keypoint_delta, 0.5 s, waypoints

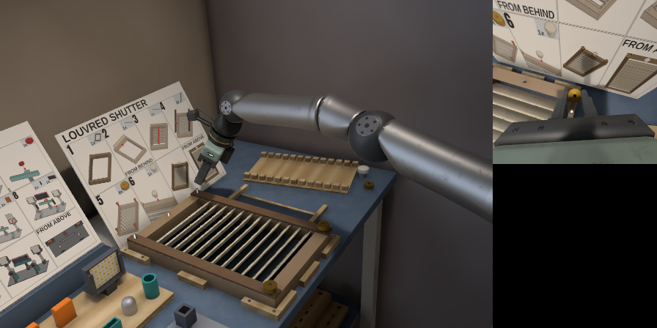R -162 578 1096, -48 87 11, 23 0 97, 24. Base. Camera 1459, -3 45 89, 100 8 0

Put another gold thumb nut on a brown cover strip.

R497503495504499525493499478 B500500500
